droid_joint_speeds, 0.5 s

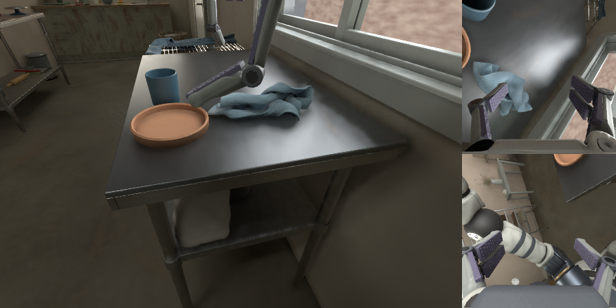R joints 156 9 84 86 -6 -52 48, 252 192 249, -32 78 -54, 11 -54 -83, 120. L joints 165 28 33 58 -53 -61 -68, 617 345 208, 63 11 -77, 75 13 64, 108. Torso joints 391. Head 31 37. Camera 131 45 266, 68 41 -61, 51 -86 0

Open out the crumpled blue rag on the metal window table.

[-0.14, 0.08, -0.23, 0.27, 0.82, 1.48, -0.74, 0.00, 0.01, 0.00, 0.00, -0.01, 0.00, -0.01, 0.00, 0.10, -0.003, 0.00, 0.00]
